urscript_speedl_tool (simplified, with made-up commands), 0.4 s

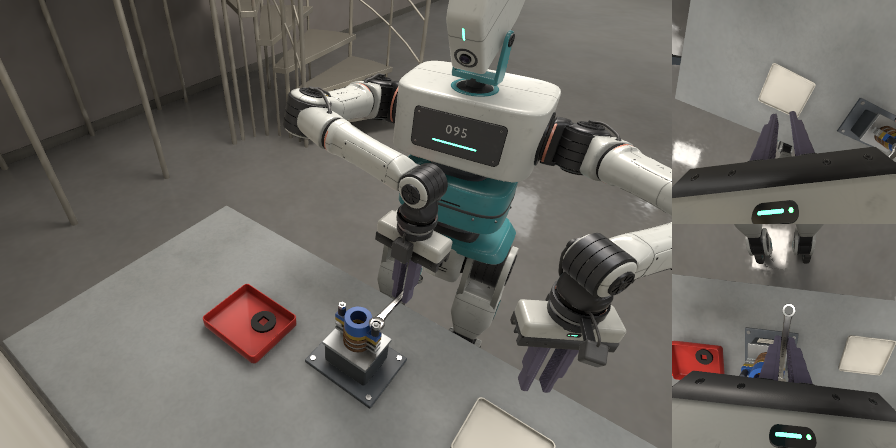R 136 656 589, -2 100 1, 76 3 -65, 12. L 319 628 379, 0 100 0, -100 0 8, 22. Base. Camera 1671, 0 63 78, 100 -1 0

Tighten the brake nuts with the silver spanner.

right: speedl(in_tool([0.062, -0.039, -0.001, -0.01, 0.00, -0.11]), a=5)
right: rq_move(255)
left: speedl(in_tool([0.000, 0.000, 0.000, 0.00, 0.00, 0.00]), a=5)
left: rq_move(211)
set_base([0.000, 0.000, 0.000])
